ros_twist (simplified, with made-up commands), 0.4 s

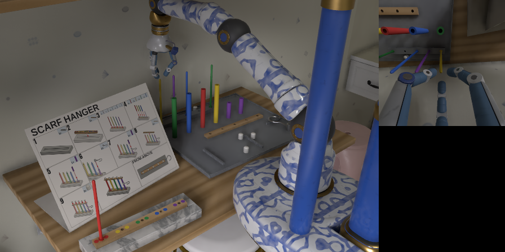R 692 58 237, 6 1 -100, 50 86 4, 24, tips 0 -20 146, 18 10 147, -17 10 146. Base. Camera -531 822 834, 70 -51 -49, -59 -81 0

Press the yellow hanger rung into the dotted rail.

twist: {linear: {x: 0.012, y: -0.007, z: -0.004}, angular: {x: 0.00, y: 0.00, z: 0.00}}
gripper: {position: 0.024}
thumb: {thumb_x: 0.000, thumb_y: 0.000, thumb_z: 0.000}
index: {index_x: 0.000, index_y: 0.000, index_z: 0.000}
middle: {middle_x: 0.000, middle_y: 0.000, middle_z: 0.000}
cmd_vel: {linear: {x: 0.000, y: 0.000}, angular: {z: 0.000}}
